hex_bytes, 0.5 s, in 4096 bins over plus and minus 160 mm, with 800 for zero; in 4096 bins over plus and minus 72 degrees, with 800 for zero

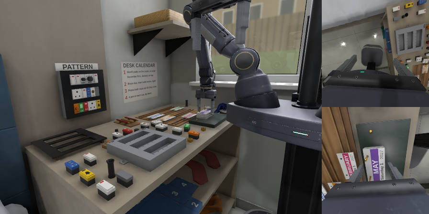R 258 250 1028, 0 100 0, 78 0 -62, 71. L 124 -54 419, 0 100 0, -54 0 84, 110. Base. Camera 1093, -1 21 98, 100 3 0

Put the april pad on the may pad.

759775756800800800585800800800800800800000800800800
